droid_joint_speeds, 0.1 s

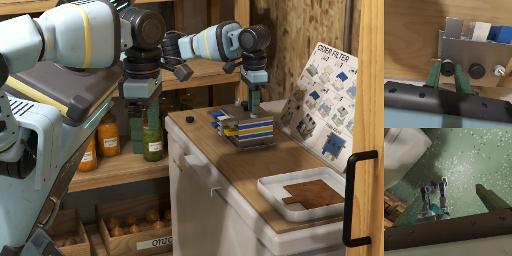R joints 18 136 42 118 -39 87 -131, 354 -248 302, 0 0 -100, 0 -100 0, 110. L joints 121 66 -78 95 92 -103 -128, 506 419 133, -1 0 -100, -37 93 0, 28. Torso joints 378. Base. Camera 648 -1357 748, -17 92 -35, 98 17 -3

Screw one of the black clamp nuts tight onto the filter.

[0.00, 0.00, 0.00, -0.01, 0.00, 0.00, -0.01, 0.00, -0.09, -0.02, 0.12, -0.02, -0.05, -0.05, -2.05, 1.00, -0.001, 0.000, 0.000, 0.00]
